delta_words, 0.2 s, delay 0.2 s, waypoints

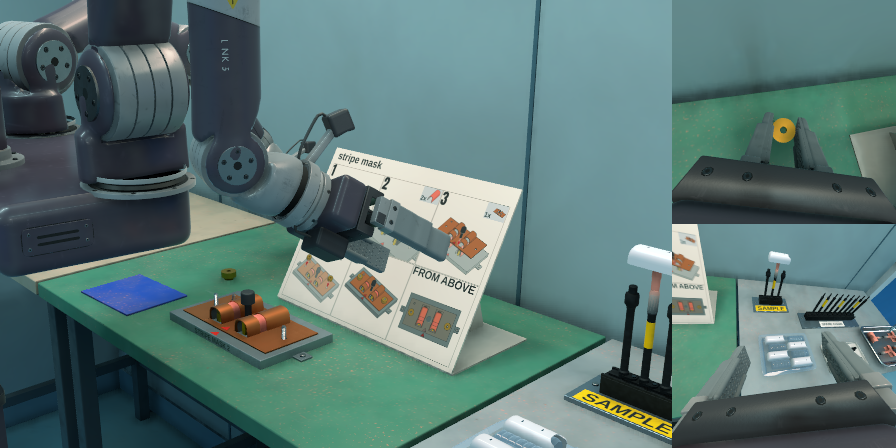R 75 294 858, 79 53 31, 55 -39 -74, 94. L -36 516 1707, 57 78 26, 40 2 -92, 29. Base. Camera 595, 0 29 96, 100 0 0

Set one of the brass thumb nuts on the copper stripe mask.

R near 1 tipaway 0 L left 51 up 45 near 101 cw 16 close 28 B500500500
